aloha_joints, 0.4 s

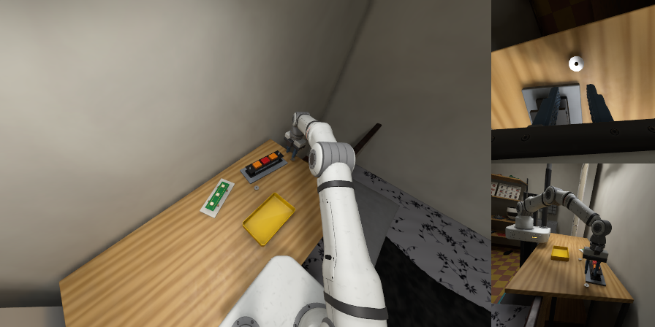R joints -40 67 46 0 67 -127, 620 478 957, 0 0 -100, -21 -98 1, 36. Torso joints 606. Base. Head 45 50. Camera -21 204 1633, 46 45 -77, 71 -71 0
[-0.707, 1.176, 0.810, -0.002, 1.161, -2.220, 0.33, 0.606, 0.000, 0.000, 0.000, 0.783, 0.871]

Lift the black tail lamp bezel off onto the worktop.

[-0.850, 1.037, 1.027, 0.000, 1.087, -2.079, 0.59, 0.606, 0.000, 0.000, 0.000, 0.782, 0.871]
